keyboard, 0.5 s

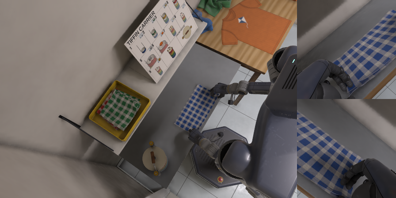R 273 1458 533, -6 100 -5, -88 -3 47, 20, tips 15 29 124, 24 65 125, 6 64 125, -10 40 66, -22 39 58. L 117 1457 273, -4 99 16, 68 14 -72, 17, tips 15 -31 124, 24 -63 125, 6 -63 125, -10 -40 66, -22 -40 58. Base. Camera 1484, -12 93 34, 99 13 0

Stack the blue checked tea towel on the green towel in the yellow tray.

R> d14 r8 s8 z12 thumb 0 -3 0 index 0 3 0 middle 0 3 0 little 0 0 1 L> d10 r16 s11 z14 thumb 0 4 0 index 0 -4 0 middle 0 -4 0
